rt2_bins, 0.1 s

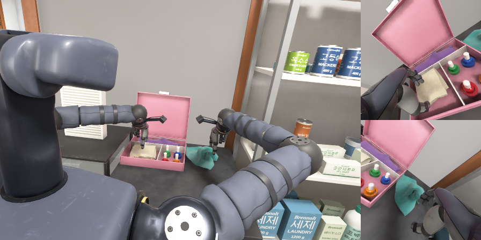R 656 -346 132, 5 0 -100, 100 0 5, 52, tips 15 13 124, 24 80 125, 7 81 125, -10 40 66, -21 39 60. L 688 -11 103, 7 1 -100, -99 -14 -7, 49, tips 15 -15 124, 24 -79 125, 6 -79 125, -10 -40 66, -22 -39 60. Base. Camera -184 -211 545, 94 3 -33, 7 -99 9

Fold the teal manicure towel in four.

0 130 128 123 128 128 121 117 128 128 128 128 128 128 128 128 128 128 128 128 128 128 128 121 126 130 128 128 115 125 128 128 128 128 128 128 128 128 128 128 128 128 128 128 128 128 128 128
